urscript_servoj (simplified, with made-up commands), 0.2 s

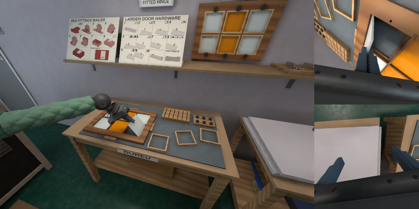R joints -59 85 81 126 101 -109 33, 485 -560 286, 0 0 -100, 0 100 0, 110. L joints 72 68 -77 124 92 -52 48, 671 216 103, 24 -59 -77, 14 81 -57, 3. Torso joints 446. Base. Head 6 32. Camera 146 8 566, 84 9 -54, 10 -99 0
right: servoj([-1.0264, 1.4878, 1.4145, 2.1950, 1.7660, -1.9046, 0.5775])
right: rq_move(0)
left: servoj([1.2552, 1.1798, -1.3482, 2.1590, 1.5999, -0.9054, 0.8458])
left: rq_move(248)
set_torso([0.446])
set_base([0.000, 0.000, 0.0000])
set_head([0.1032, 0.5589])

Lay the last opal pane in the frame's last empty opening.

left: servoj([1.2553, 1.1800, -1.3483, 2.1591, 1.6004, -0.9064, 0.8456])
left: rq_move(190)
set_base([0.000, 0.000, 0.0002])
